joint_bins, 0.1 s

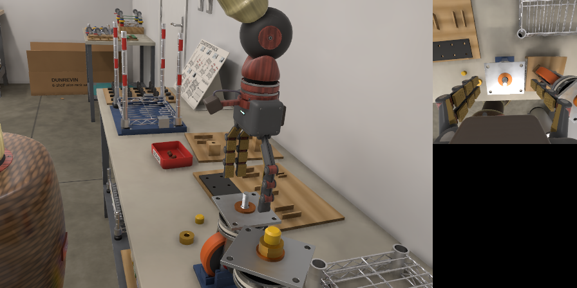R joints 8 10 32 99 0 38 -17, 541 -74 197, 0 0 -100, 14 -99 0, 120. Torso joints 247. Base. Camera 337 -684 542, 20 90 -38, 98 -19 7

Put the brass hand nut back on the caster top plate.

127 124 126 129 128 132 125 155 128 128 128 128
